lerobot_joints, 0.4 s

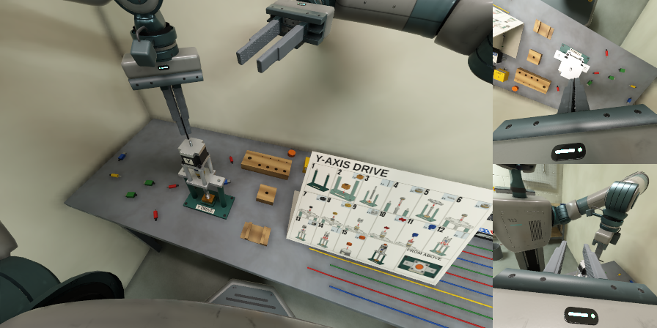R joints 109 17 -102 71 4 93 89, 500 56 1260, -79 55 -26, 57 82 0, 40. L joints 136 44 -118 124 -60 79 94, 462 216 1108, -1 0 -100, -43 90 0, 3. Torso joints 677. Base. Head 9 50. Camera 132 13 1398, 63 10 -77, 15 -99 0
{"right_j1.pos": 108.7, "right_j2.pos": 17.0, "right_j3.pos": -102.2, "right_j4.pos": 71.3, "right_j5.pos": 3.9, "right_j6.pos": 92.7, "right_j7.pos": 89.0, "right_grip.pos": 31, "left_j1.pos": 135.7, "left_j2.pos": 44.0, "left_j3.pos": -117.8, "left_j4.pos": 123.7, "left_j5.pos": -59.8, "left_j6.pos": 79.0, "left_j7.pos": 94.1, "left_grip.pos": 2, "t1.pos": 677.1, "forward.pos": 0.0, "left.pos": 0.0, "turn_left.pos": 0.0, "pan.pos": 8.7, "tilt.pos": 50.0}

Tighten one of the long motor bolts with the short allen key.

{"right_j1.pos": 108.7, "right_j2.pos": 17.0, "right_j3.pos": -102.2, "right_j4.pos": 71.2, "right_j5.pos": 3.9, "right_j6.pos": 92.7, "right_j7.pos": 89.0, "right_grip.pos": 31, "left_j1.pos": 141.4, "left_j2.pos": 41.4, "left_j3.pos": -126.0, "left_j4.pos": 123.9, "left_j5.pos": -57.6, "left_j6.pos": 73.2, "left_j7.pos": 134.7, "left_grip.pos": 0, "t1.pos": 677.3, "forward.pos": 0.0, "left.pos": 0.0, "turn_left.pos": 0.0, "pan.pos": 8.7, "tilt.pos": 49.8}
